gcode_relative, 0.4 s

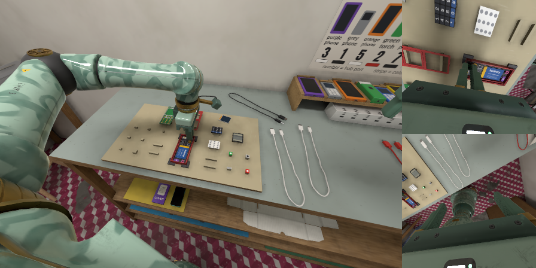R 471 -190 297, 0 0 -100, 0 -100 0, 110. L 481 246 38, 0 0 -100, -96 -27 0, 8. Base. Head 28 47. Camera 173 37 437, 60 32 -73, 47 -88 0

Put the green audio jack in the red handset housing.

T2 G91 G1 X0.1 Y0.3 Z-1.1 A0.0 B0.0 C0.0 S6.9
